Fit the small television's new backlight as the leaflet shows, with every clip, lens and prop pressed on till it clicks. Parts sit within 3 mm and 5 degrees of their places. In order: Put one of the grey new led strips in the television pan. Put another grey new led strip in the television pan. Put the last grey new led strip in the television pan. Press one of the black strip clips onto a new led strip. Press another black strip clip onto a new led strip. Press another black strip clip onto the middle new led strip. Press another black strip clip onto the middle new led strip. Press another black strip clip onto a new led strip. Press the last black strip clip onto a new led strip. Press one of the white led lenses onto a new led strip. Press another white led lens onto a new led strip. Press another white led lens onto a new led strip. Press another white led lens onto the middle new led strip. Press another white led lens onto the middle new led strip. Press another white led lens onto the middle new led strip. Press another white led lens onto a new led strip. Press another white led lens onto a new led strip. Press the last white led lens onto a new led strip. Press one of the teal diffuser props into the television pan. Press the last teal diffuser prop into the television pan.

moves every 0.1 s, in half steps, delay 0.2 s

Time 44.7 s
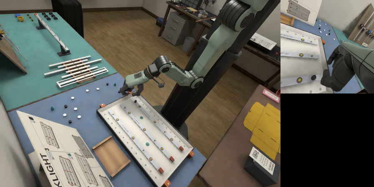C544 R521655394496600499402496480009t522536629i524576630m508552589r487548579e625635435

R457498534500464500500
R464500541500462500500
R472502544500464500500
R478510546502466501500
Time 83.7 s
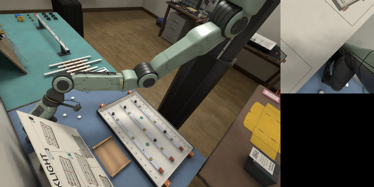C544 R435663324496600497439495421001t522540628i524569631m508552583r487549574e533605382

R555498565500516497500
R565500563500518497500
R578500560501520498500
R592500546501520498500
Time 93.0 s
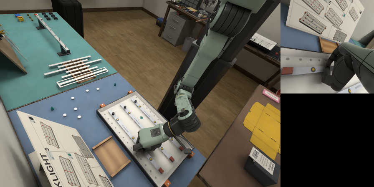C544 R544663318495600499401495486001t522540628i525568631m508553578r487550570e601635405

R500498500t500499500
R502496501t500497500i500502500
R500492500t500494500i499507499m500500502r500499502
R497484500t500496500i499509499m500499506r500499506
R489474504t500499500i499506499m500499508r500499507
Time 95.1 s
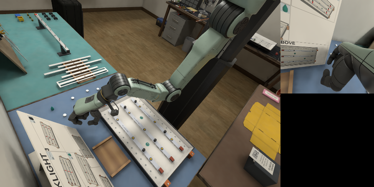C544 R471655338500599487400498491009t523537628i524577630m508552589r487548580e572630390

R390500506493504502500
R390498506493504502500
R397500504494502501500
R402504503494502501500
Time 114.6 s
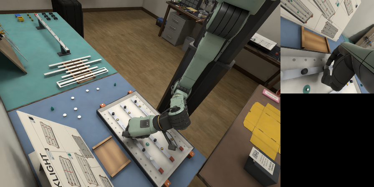C544 R531662333494598521400495495003t522539629i525569631m508552584r487549575e596635401

R500508500
R500506500
hold
hold
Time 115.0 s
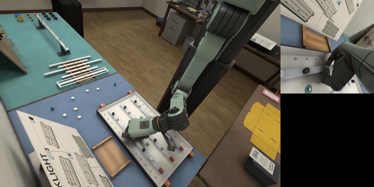C544 R531663333494598520400495495002t522539628i525569631m508552584r487549575e596635402

R500504500t500501500i500499500
R500502500t500500501i500499500
R500500500t500499500i500501500
R500498500
R500498500t500499500i500501500
R500498500t500498500i500502500
R500496500t500494501i499506500
R500492500t500495500i499507499m500500503r500499502
R498484499t500498500i499505500m500500504r500499504
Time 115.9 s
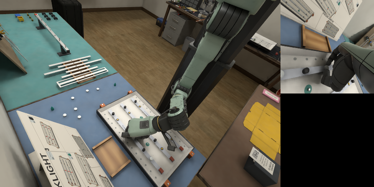C544 R531663333494598520400495495006t522537629i525572631m508552584r487549575e596635402

R491476498498500499500t500501499m500500504
R465472495496498499500m500500503
R437474492491496498500t500501500r500500501
R414480489487494497500r500500501
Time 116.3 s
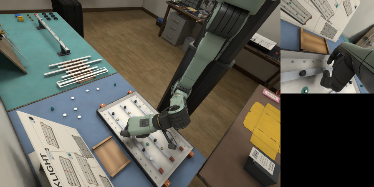C544 R529659332495598519400496495012t522534629i524578631m508552588r487548579e596635400

R400490486484494497500
R396496485483494499500
R399496485484492500500
R408498487486494501500
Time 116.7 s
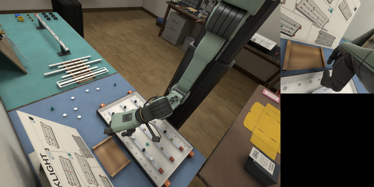C544 R510655329497600509400498491011t522535629i524578631m508552589r487548580e591635393

R419500489489496501500
R441502491493498502500
R464502494
R483500496
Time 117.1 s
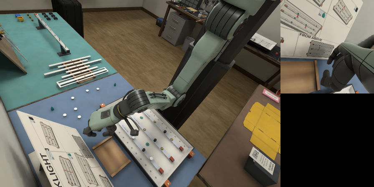C544 R491655326498600500401498487011t522535629i524578631m508552589r487548580e582634386

R496500499
hold
hold
B499500500
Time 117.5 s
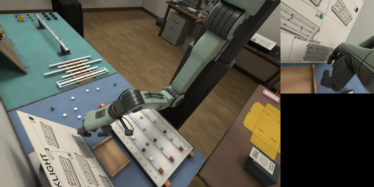C544 R487655326497600500401497487011t522535629i524578631m508552589r487548580e579633384

B492500500
B480500500
B467500500
B457500500
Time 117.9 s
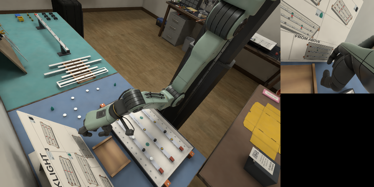C544 R488656327497600500401497487011t522535629i524578631m508552589r487548580e580633386

B452500500
B451500500
B454500500
B463500500
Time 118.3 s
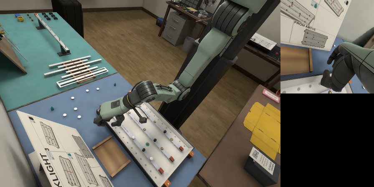C544 R501655342497600500401497487011t522535629i524578631m508552589r487548580e591633399

B475500500
B489500500
hold
hold
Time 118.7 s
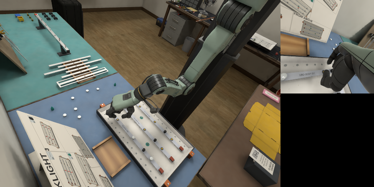C544 R511655353496600499401496487011t522535629i524578631m508552589r487548580e602633411

hold
hold
R488498498
R472502493
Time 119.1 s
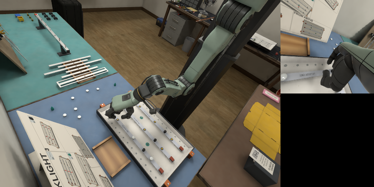C544 R510656353497600500401497487011t522535629i524578631m508552589r487548580e602633412

R452504487
R433504484
R415502480
R407502479
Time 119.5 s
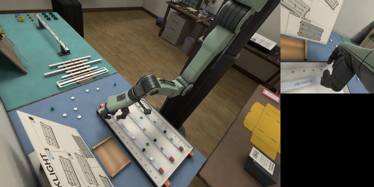C544 R503656351497600500401497487011t522535629i524578631m508552589r487548580e598632409

R402504478
R401504479
R401504479
R401502482
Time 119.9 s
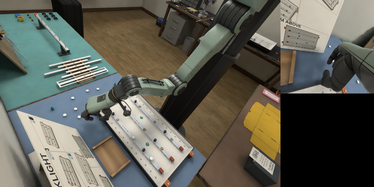C544 R482657346498600500401498487011t522535629i524578631m508552589r487548580e583626401

R400504486
R401506492
R411506495
R426506496
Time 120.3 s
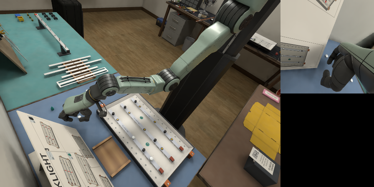C544 R460658342498600500401498487011t522535629i524578631m508552589r487548580e566616394

R448508497
R468510498
R486508499
hold
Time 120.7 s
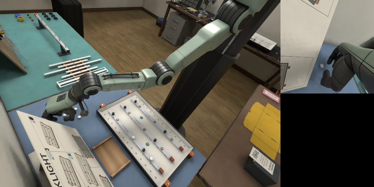C544 R446660342498600500401498487011t522535629i524578631m508552589r487548580e553605391

hold
hold
R495510491
R491520482
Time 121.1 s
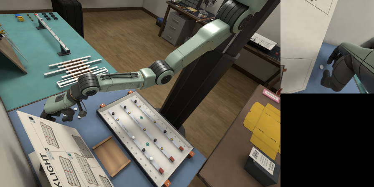C544 R444661342497600500401497487011t522535629i524578631m508552589r487548580e552603390

R493528484
R495530491t500501500i500498500
R500524497t500505500i500495500
R500514500i500495500
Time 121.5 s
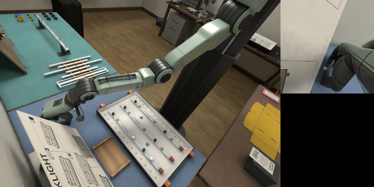C544 R443666339497600500401497487011t522535629i524578631m508552589r487548580e550600388

R500508500i500495500
Ri500495500
Rt500501500i500495500
Rt500497500i500499500
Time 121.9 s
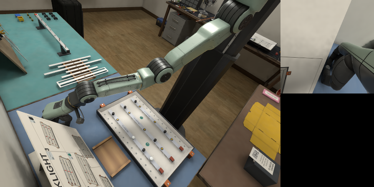C544 R443668339497600500401497487004t522539629i524572631m508552589r487548580e549599388

Rt500499499i500499499m500500498r500500498
Rm500500497r500500497
Rt501502499i501497499m500500496r500500497
Rm500500497r500501497
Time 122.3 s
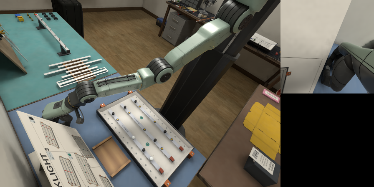C544 R443668339497600500401497487005t522538628i524570630m508552588r487548578e549599388

R502500501i500498500m500500498
R503488500
R507474501t500501500
R525468505
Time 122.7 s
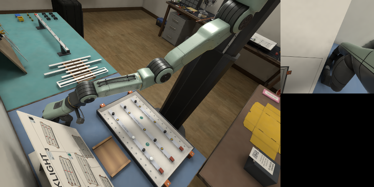C544 R443668339497600500401497487004t522538628i524569630m508552585r487549575e549599388

R544470510
R555474511
R567482513m500500501r500499501
R578490515
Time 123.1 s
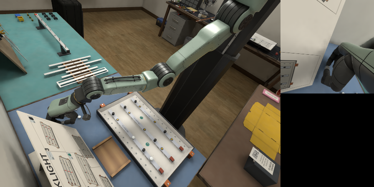C544 R450662340496600499401496487004t522538628i524569631m508552584r487549575e555606390

R587490519
R594490524
R601492528
R604494530
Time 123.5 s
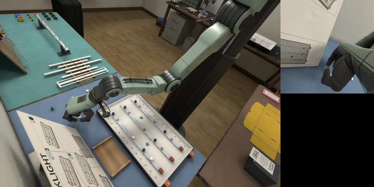C544 R467659344496600499401496487004t522538628i524569631m508552585r487549576e569618396

R604494533
R606494534
R602494533
R593496531
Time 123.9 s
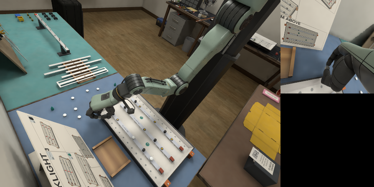C544 R490657351496600499401496487004t522538628i524569631m508552585r487549576e587628404

R575498525
R551502516
R529504508
R510504503
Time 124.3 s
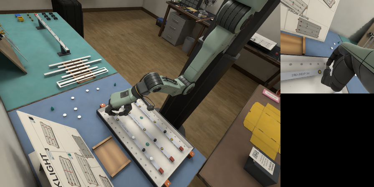C544 R509656357496600499401496487004t522538628i524569631m508552585r487549576e603634413

R502502501
hold
hold
R496508492
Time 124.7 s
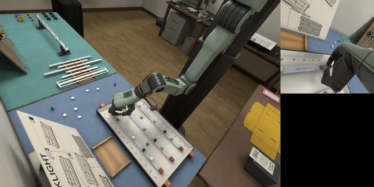C544 R511657358497600500401497487004t522538628i524569631m508552585r487549576e605634415

R490518484t500502500
R490524484i501498499m500500499r500501499
R493524489
R497520495t500503499
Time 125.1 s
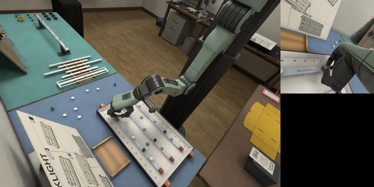C544 R510659356497600500401497487004t522538629i524569631m508552585r487549576e605634414

R500516500
R500512500
R500510500
hold
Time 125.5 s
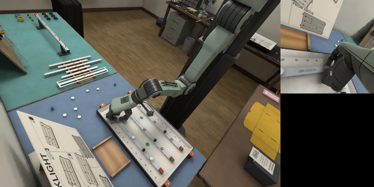C544 R510663355497600500401497487003t522539629i525569630m508552584r487549575e605634414

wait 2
R500502500t500501500i500499500
R500500500t500500501i500499500
R500498500t500499500i500501500
R500498500
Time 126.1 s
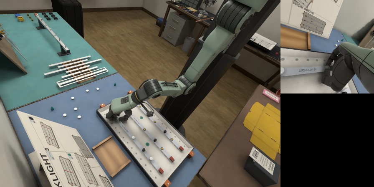C544 R510664355497600500401497487003t522539628i525569631m508552584r487549575e605634414

R500498500t500499499i500502499
R500496500t500498500i500502500
R500496500t500495500i499505500
R500494500i499506500m500500503r500499502
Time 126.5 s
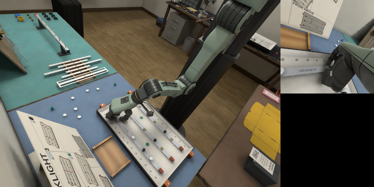C544 R510663355497600500401497487005t522537628i525571630m508552584r487549575e605634414

R497484500t501499500i499505500m500500504r500499503
R490474500m500500504r500499504
R466470501500498500500
R439472502500496500500
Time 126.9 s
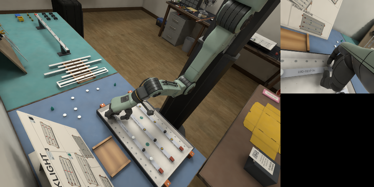C544 R509661355497600500401497487012t522534628i524577630m508552588r487548577e604634414

R416482502500492500500
R401488502500492500500m500500501
R397492504500492500500
R397496504499492502500
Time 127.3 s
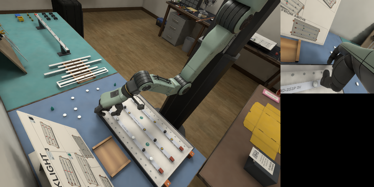C544 R494656355497600500402497482012t522534628i524578630m508552589r487548579e595631409

R397498504500492503500
R397500504500490503500
R398502502499490502500
R399506503499492502500
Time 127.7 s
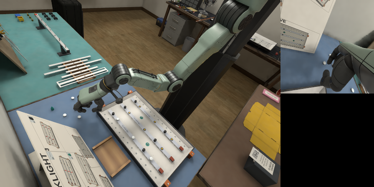C544 R471655356498600500403498476012t522534628i524578630m508552590r487548579e577625404

R409512501499494502500
R426518502
R456522500499498504500
R482524501
